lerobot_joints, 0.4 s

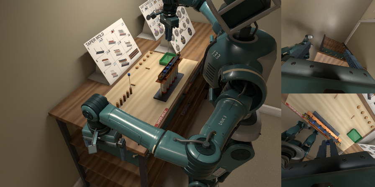R joints 108 63 -78 121 -68 108 23, 346 -253 1183, 1 1 -100, 64 -77 0, 12. L joints 105 72 -95 89 -85 100 -77, 451 449 1108, 0 0 -100, 100 -8 0, 110. Torso joints 461. Base. Camera 202 853 1742, 21 -73 -65, -97 -23 -5
{"right_j1.pos": 107.8, "right_j2.pos": 63.2, "right_j3.pos": -78.3, "right_j4.pos": 121.5, "right_j5.pos": -68.2, "right_j6.pos": 107.9, "right_j7.pos": 22.9, "right_grip.pos": 11, "left_j1.pos": 105.2, "left_j2.pos": 71.7, "left_j3.pos": -95.1, "left_j4.pos": 88.6, "left_j5.pos": -85.4, "left_j6.pos": 99.5, "left_j7.pos": -77.3, "left_grip.pos": 100, "t1.pos": 461.0, "forward.pos": 0.0, "left.pos": 0.0, "turn_left.pos": 0.0}

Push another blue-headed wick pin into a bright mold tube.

{"right_j1.pos": 111.8, "right_j2.pos": 68.8, "right_j3.pos": -78.7, "right_j4.pos": 124.6, "right_j5.pos": -64.2, "right_j6.pos": 110.2, "right_j7.pos": 21.6, "right_grip.pos": 0, "left_j1.pos": 105.3, "left_j2.pos": 71.6, "left_j3.pos": -95.1, "left_j4.pos": 88.5, "left_j5.pos": -85.4, "left_j6.pos": 99.7, "left_j7.pos": -77.3, "left_grip.pos": 100, "t1.pos": 459.8, "forward.pos": 0.0, "left.pos": 0.1, "turn_left.pos": 0.0}
